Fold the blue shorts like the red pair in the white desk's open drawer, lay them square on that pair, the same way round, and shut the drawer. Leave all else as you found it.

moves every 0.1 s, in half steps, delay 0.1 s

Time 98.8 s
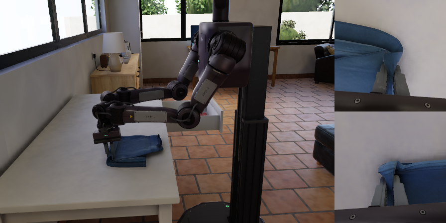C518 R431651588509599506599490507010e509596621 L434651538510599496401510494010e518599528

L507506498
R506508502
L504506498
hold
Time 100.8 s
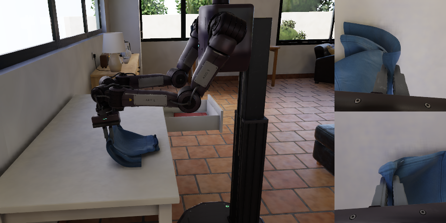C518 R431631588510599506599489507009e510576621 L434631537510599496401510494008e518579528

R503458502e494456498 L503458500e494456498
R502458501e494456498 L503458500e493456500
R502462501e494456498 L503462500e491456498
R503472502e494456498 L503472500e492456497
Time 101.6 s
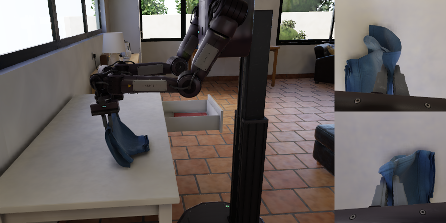C518 R432620588510599506599489507009e509564621 L434620537510599496401510494008e518567528

hold
hold
hold
R506492502 L504490501
R506486502499500502500 L506484502
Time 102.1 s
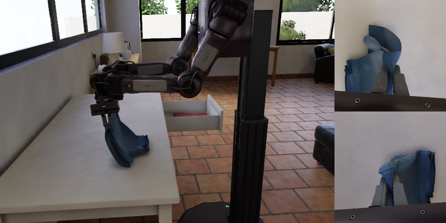C518 R432619588510599506599489507009e510564621 L434619537510599496401510494008e518567528

R508480503500500503500 L506480502499500502500
R508478503500502503500 L509478502498500503500
R510476503499502504500 L510474503
R512472504499500504500 L510472503500500503500
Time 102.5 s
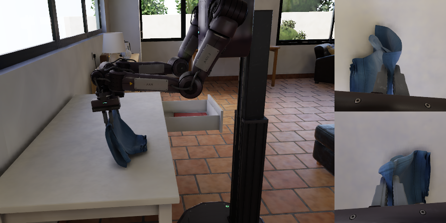C518 R433615588508600506599492506009e512566621 L435615538509599495401508494008e520568528

R512470504499500504500 L512468504499502504500
R514468505499500504500 L515466503499502504500
R515466506499500504500 L516466505499500504500
R517464507501500506500 L517464507499500504500
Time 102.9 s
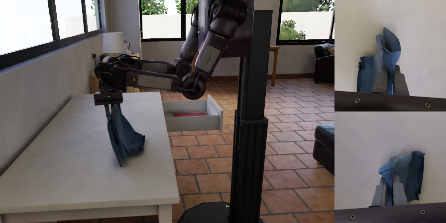C518 R435608589504600505600495506009e515568622 L438608538505600495400505494008e523570530

R517462507500500507500 L518462509498500506500
R520460507500500507500e509506514 L520460507498500509500
R521458508500502507500 L521458508498500509500
R523458509501500508500 L523460509500500507500
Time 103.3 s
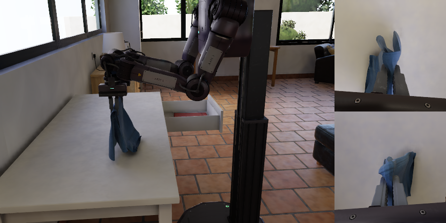C518 R439600591499600505600501506009e519570626 L442600540499600494400499494008e528571530

R527464510500500510500 L525464511500500507500
R529470511498500509500 L529470511498500509500e522508494
R532476514498500509500 L533476512500500510500e527510490
R536480512498500509500 L538480513500500510500
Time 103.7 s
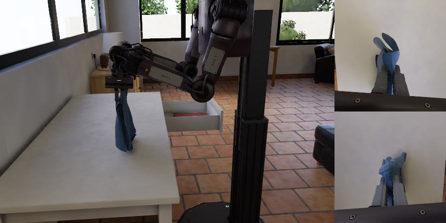C518 R445593593491600504599508506009e525573629 L447593543492600494401492494008e533573530

R541484512501500508500 L542484514498500509500
R544486515501500508500 L544488515500500507500
R544490515498500509500 L544490515500500507500
R543494512498500509500 L542492514500500507500
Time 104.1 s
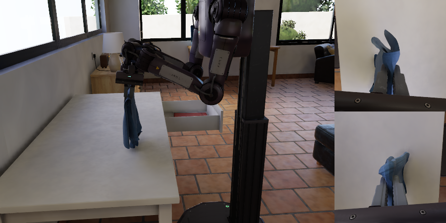C518 R454591596485599504599515506008e533575635 L456590546486599493401485494008e542575528

R541496512500500507500 L542496511500500507500
R539498511501500506500 L542498511500500507500
R537498510499500504500 L537498510
R537498510499502504500 L536498509499500504500
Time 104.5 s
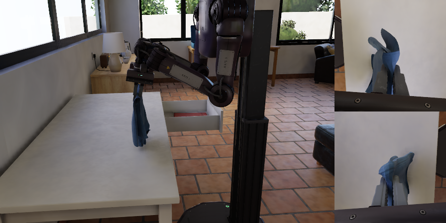C518 R462590598480598504598520506008e541576641 L465590548481598493402481494008e551576524

R533498509499502504500 L534498508499500504500
R531498508 L531500508500500503500
R530498507500500503500 L528500506500500503500
R525500506500500503500 L525498506
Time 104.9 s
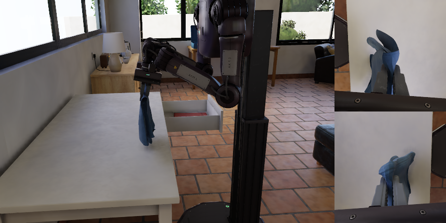C518 R469590600477597504597522505008e547576647 L471590550478597493403478494008e557576520

R521498505500500503500 L521498505500500503500
R518498503500500503500 L516498505
hold
L506498499
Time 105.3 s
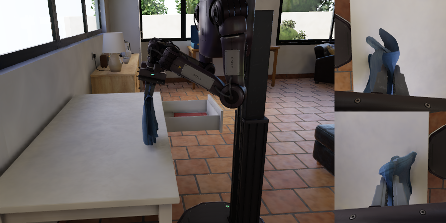C518 R472590601476597504597524506008e549575650 L474590551477597493403476494008e559576518

hold
hold
L503500500499500502500
hold
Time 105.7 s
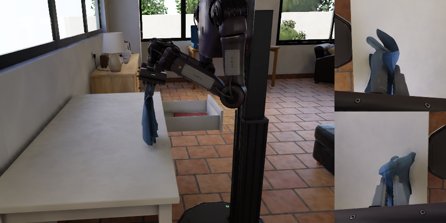C518 R472590601476597504597524506008e549575650 L474590551477597493403476494008e559576518

hold
hold
B498497500
B496492500
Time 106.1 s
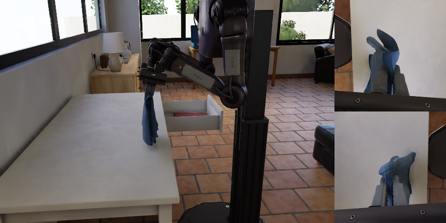C518 R472590601476597504597524506008e549575650 L475590551477597493403476494008e560576518

L503496502 B493487500
R505498506499500502500 B491483500
B489478500
B487474500
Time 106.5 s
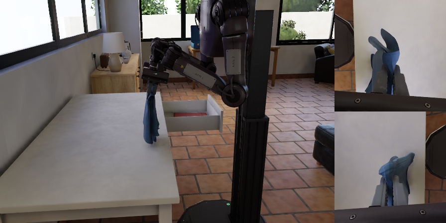C518 R476590610476597504597524506008e553575658 L479590560476597493403476494008e563576525

B485470501
B483467501
B481463500
B479459500
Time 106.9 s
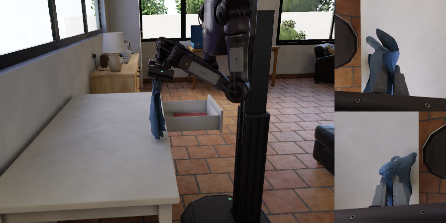C518 R482590623476597504597524506008e559575673 L484590573477597493403476494008e569576540

L503498502 B477455501
B475452501
B473449500
B472446500
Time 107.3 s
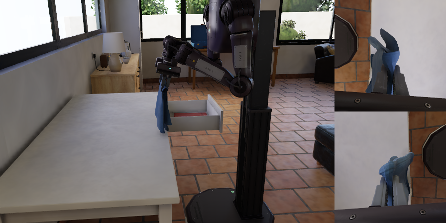C518 R491590644476597504597524506008e569575695 L494590594477597493403476494008e579576562

B471444501
B470441501
B469440500
B468438500
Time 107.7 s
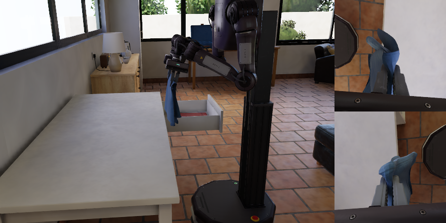C518 R503590671476597504597524506008e580575721 L505590621477597493403476494008e591576588

B468437501
B467435501
B466435501
B466434501
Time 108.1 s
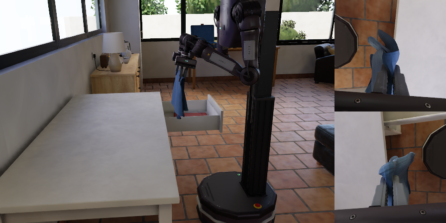C518 R515590700476597504597524506008e592575750 L518590650477597492403476494008e603576617

B466434501
B466434500
B466435500
B467436501
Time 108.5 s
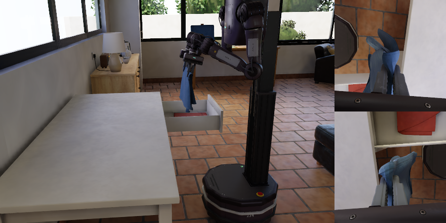C518 R528590730476597504597524506008e605575780 L531590680477597492403476494008e616576647

B468437501
B469438501
B469440500
B470442501
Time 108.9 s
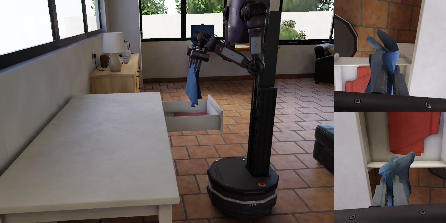C518 R540590758476597504597524507008e617575808 L543590708477597492403476493008e628576676

B471445501
B473447501
B474450500
B476453500
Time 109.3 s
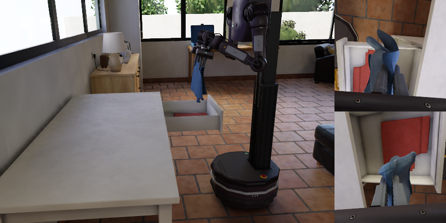C518 R551590782475597503597524507008e627575833 L554590732477597492403476493008e639576700

B477456500
B479459501
B481463501
B483468500
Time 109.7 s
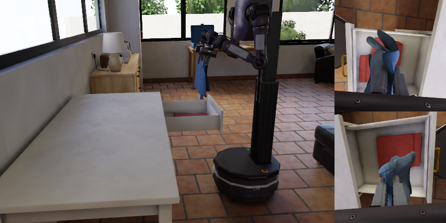C518 R559590801475597503597524507008e635575851 L562590751477597492403476493008e647576719

B485472500
B488476500
B490480500
B492484500
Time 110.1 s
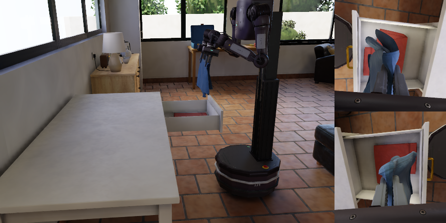C518 R564590812475597503597524507008e640575863 L567590762477597492403476493008e652576730

B494488500
B497493500
hold
hold
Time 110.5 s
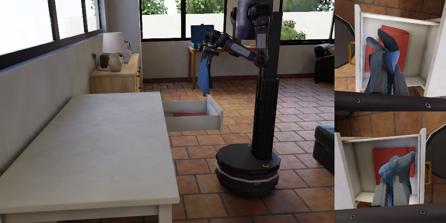C518 R565590816475597503597524507008e641575866 L568590766477597492403476493008e653576734

hold
hold
hold
hold
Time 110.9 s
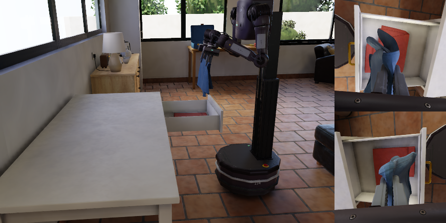C518 R565590815476597504597524507008e641575866 L568590765477597492403476493008e653576734

hold
hold
hold
hold
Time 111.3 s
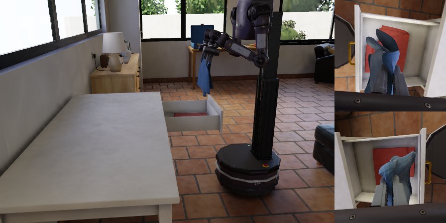C518 R565590815476597504597524507008e641575866 L568590765477597492403476493008e653576734

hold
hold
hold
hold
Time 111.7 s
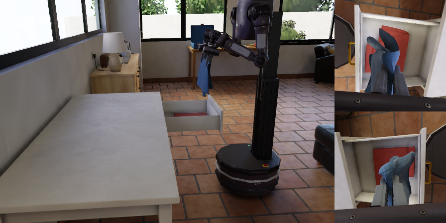C518 R565590815476597503597524507008e641575866 L568590765477597492403476493008e653576734

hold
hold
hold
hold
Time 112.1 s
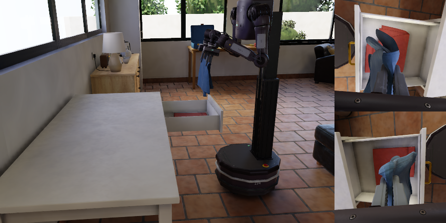C518 R565590815476597503597524507008e641575866 L568590765477597492403476493008e653576734

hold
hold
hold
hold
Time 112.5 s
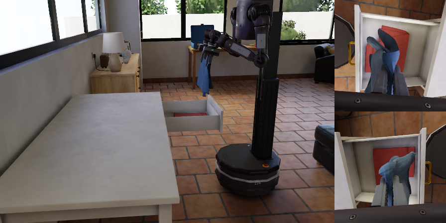C518 R565590815476597503597524507008e641575866 L568590765477597492403476493008e653576734

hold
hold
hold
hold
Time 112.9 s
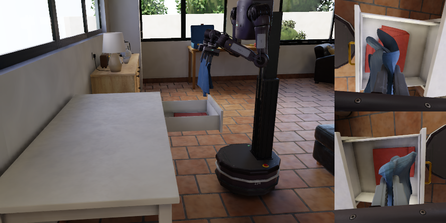C518 R565590815476597503597524507008e641575866 L568590765477597492403476493008e653576734

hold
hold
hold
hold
R502498497 L501498496
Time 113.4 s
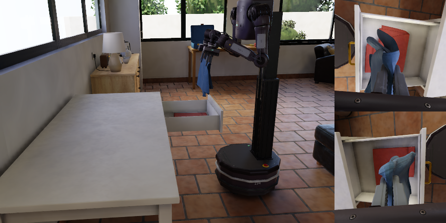C518 R565590815476597503597524507008e641575866 L568590765477597492403476493008e653576734

R500498493 L498498493
R499498492 L496500492502502501500
R499498492500502500500 L497500490
R499498492 L497498490
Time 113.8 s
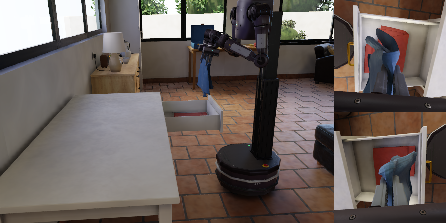C518 R564590814476597504597524506008e640575865 L567590764476597493403476494008e654576734

R500496493 L496498492
hold
R503498500
hold
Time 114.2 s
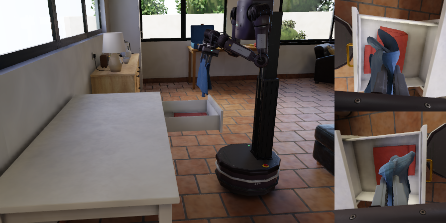C518 R564590813476597504597524506008e639575865 L566591763476597493403476494008e654576735

hold
R503500500 L503498500
R503506500e497508500 L503506500e499508504
R502516501e497520500 L503516500e499520504
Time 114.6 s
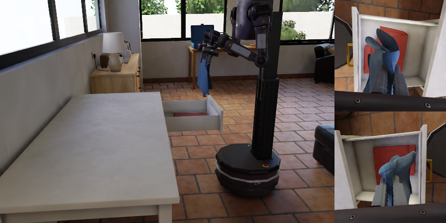C518 R564591813476597504597524506008e639576865 L566591763476597493403476494008e654577735

R502528501e497532498 L503528500e498532503
R500536500e500540497 L501536498e497540500
R503546500e500542500 L502546501e500542497
R503552500e502542504 L502552501e501542496
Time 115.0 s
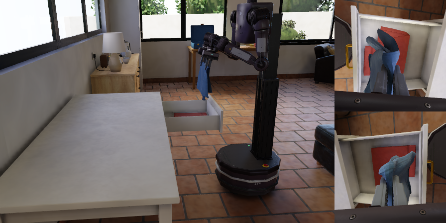C518 R564600813476597504597524506008e639584865 L566600763476597493403476494008e654584735

R503546500e500542500 L503546500e501542498
R503542500e498542499 L503542500500502500500e500542500
R502540501e498542499 L503540500e499542502
R502540501e498542499 L503540500e499542502
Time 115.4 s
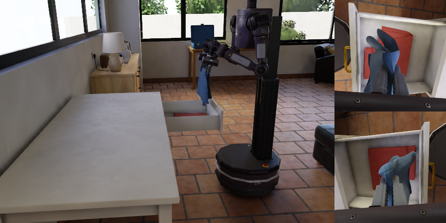C518 R564610813476597504597524506008e639593866 L566610763476597493403476494008e655594734

R502536501e498542496 L503536500e496542502
R503536500e498542496 L503538500e496542502
R503538500e498542499 L503538500e497542500
R503540500e498542499 L503540500e497542500
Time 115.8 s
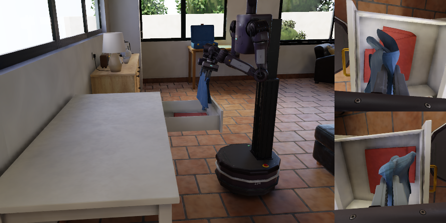C518 R564620813476597504597524506008e639602866 L566620763476597493403476494008e655603734

R502540501e498542499 L502542501e497542500
R502538501e497542498 L502540501e496542502
R502540501e498542499 L501540498e497542500
R501540498e498542499 L501538498e499542502
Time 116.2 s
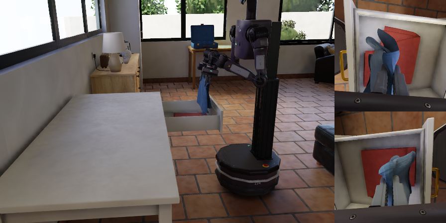C518 R564629813476597504597524506008e639611866 L566630762476597493403476494008e655612734

R503540500e498542499 L503538500e499542502
R503536500e498542496 L503536500e496542502
R502528501e495542494 L503528500e494542505
R502516501e495530494 L502516501e492530507
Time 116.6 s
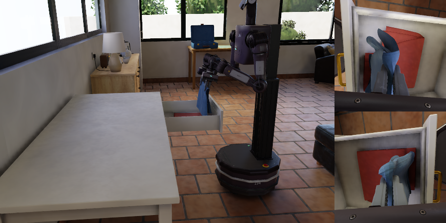C518 R564636813476597504597524506008e639621865 L566636762476597493403476494008e654621735

Re498514496 L502506501
hold
hold
hold
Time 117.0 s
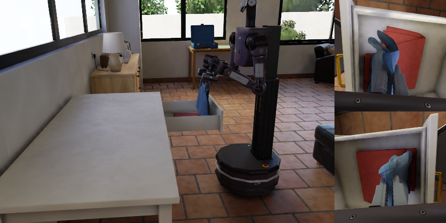C518 R564637813476597504597524506008e639622865 L566637763476597493403476494008e654623735

hold
hold
hold
hold
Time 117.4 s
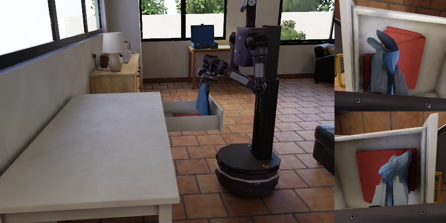C518 R564637813476597504597524506008e639622865 L566637763476597493403476494008e654623735

hold
hold
hold
hold
hold
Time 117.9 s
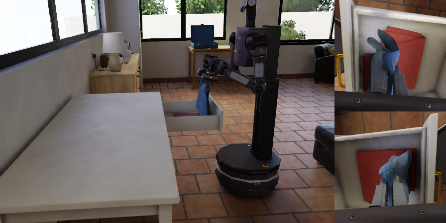C518 R564637813476597504597524506008e639622865 L566637763476597493403476494008e654623735

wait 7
R507498500 L507498500
R514500501 L514498501
R519500501 L519500501
R517498500 L519500501
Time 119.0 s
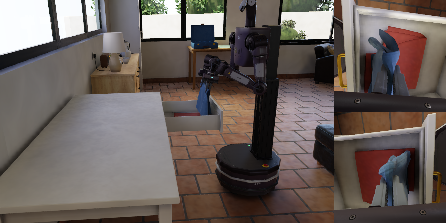C518 R566637813476597504597524506008e640622867 L568637763476597493403476494008e656623734

R514498501 L516500499500498500500
R514500501 L513500499
R512502501 L512500501
R510502500 L510500500
